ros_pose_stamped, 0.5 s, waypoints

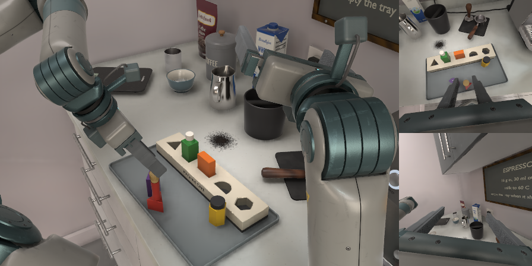R 527 -365 387, 76 65 -7, 61 -74 -29, 128. L 419 -162 130, 46 -17 -87, -35 -94 0, 41. Camera 17 -610 619, 63 52 -58, 62 -78 -1
right_pose: {position: {x: 0.5267, y: -0.3653, z: 0.3870}, orientation: {x: -0.716, y: -0.149, z: -0.597, w: 0.329}}
right_gripper: {position: 0.1280}
left_pose: {position: {x: 0.4191, y: -0.1625, z: 0.1304}, orientation: {x: 0.952, y: -0.169, z: 0.250, w: 0.045}}
left_gripper: {position: 0.0408}

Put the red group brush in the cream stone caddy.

right_pose: {position: {x: 0.5271, y: -0.3655, z: 0.3868}, orientation: {x: -0.716, y: -0.149, z: -0.597, w: 0.329}}
left_pose: {position: {x: 0.4194, y: -0.1626, z: 0.0566}, orientation: {x: 0.952, y: -0.170, z: 0.250, w: 0.045}}
left_gripper: {position: 0.0336}
